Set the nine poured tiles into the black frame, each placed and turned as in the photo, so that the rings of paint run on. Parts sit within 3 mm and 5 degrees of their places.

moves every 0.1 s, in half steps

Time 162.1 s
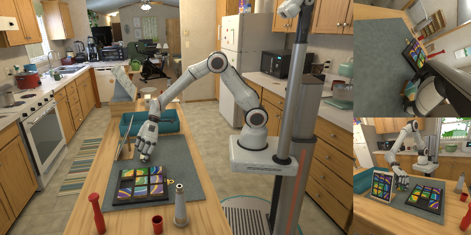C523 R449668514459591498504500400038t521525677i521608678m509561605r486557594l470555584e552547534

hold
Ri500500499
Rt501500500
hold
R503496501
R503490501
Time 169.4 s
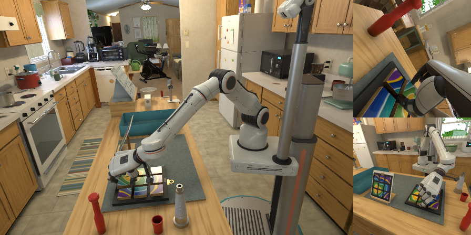C523 R433663455486587547401490490032t522531677i522603678m509564589r485560579l469559572e549561486

R503500497
R502502499
R503502501t502511498i500490498r500501500
hold
hold
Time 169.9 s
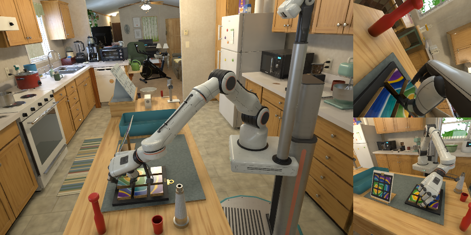C523 R433663454486587547401490490032t521531677i521604678m509564589r486561580l469559572e549561486

Rt502505499i501495499
R501498502t500499500i501500500r500499500
Ri500501500
R499496503499500498500t500498500i500501500
R497494503500500489500t500498500i500502500
R494492502502500480500t501497500i501503500
R494490502503500471500t500495500i500504500m500498506r500499505l501498505
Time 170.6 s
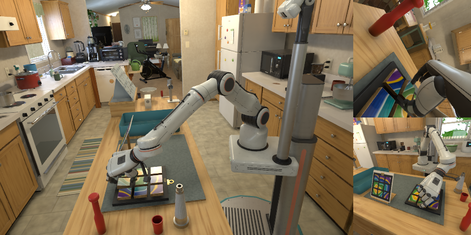C523 R432663455493588548401498490036t521528677i521606678m509564589r486560580l469559572e547563486

R501492502504500469500t501496500m500497510
R511494502502500480500m500497511r500496506l501497508
R520496502499500492500m500500509r500498507l500499505
R520496503501500496500m500501506r500499506l500500504
R516498503501500496500r500501505l501500502
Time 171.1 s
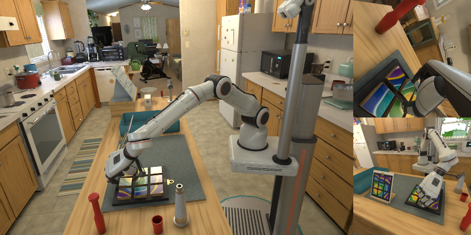C523 R435662455508587549402514490040t522524677i521609678m509562603r486557590l469556581e544566486

Rm500500502r500500503l501500502
R505496502499500498500r500500503l501500502
Rl500500502
Ri501498500l500499502
hold
hold
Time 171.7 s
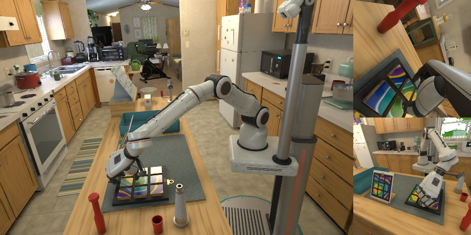C523 R436662455509587549402516490041t522524677i521610678m509562605r486557594l469555585e544566486

R501494502t500504500i500497500r500500499l501500500
R499486503t500508499i500493499m500500497r500501497l501501497
R508464504501500502500t500511499i501489499m500499495r500500496l501501496
R520442510500500506500t500498500i500499500m500500501r500500501l500500501
R537422515498500511500i499503501
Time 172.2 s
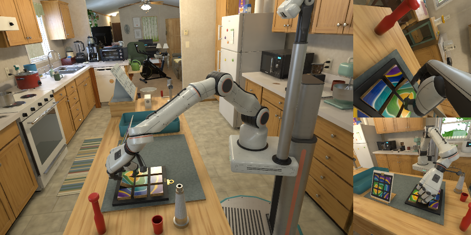C523 R437655456507587549401514490028t522532676i522602677m509561602r486557591l470556582e547562487

R547412519498500513500i499505501
R552410520498500513500i500502500
R549422519500502513500
R537442515501502508500
R527460510500500506500
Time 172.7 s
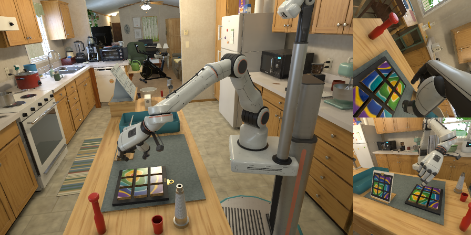C523 R449635460496588548401501490038t522526676i521608678m509562605r486557594l470556585e563546496

R515480505
R506490504
hold
hold
hold
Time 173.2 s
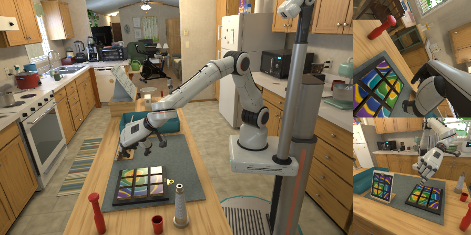C523 R450632461495588548401500490038t522526676i521608678m509562605r486557594l470556585e565544497

hold
hold
hold
hold
hold
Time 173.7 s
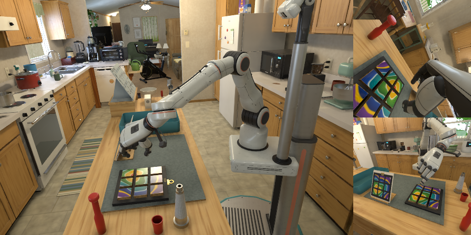C523 R450632461495588548401500490038t522526676i521608678m509562605r486557594l470556585e565544497

hold
hold
hold
hold
hold
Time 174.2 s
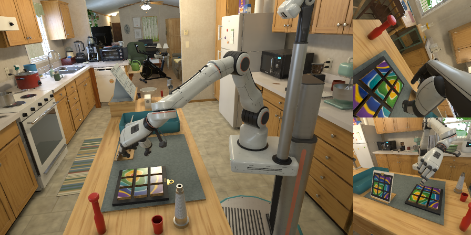C523 R450632461495588548401500490038t522526676i521608678m509562605r486557594l470556585e565544497

done
